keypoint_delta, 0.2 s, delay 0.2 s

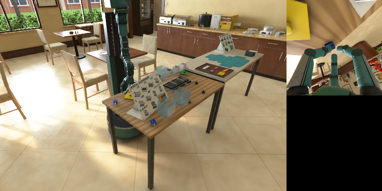R -190 762 1359, -41 83 -38, -42 -54 -73, 17, tips 0 -17 152, 15 9 152, -15 8 153. Base. Camera 1613, -1 51 86, 100 2 0

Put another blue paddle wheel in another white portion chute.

R471509471494504526475510556t500500500i500500500m499500500 B500500500
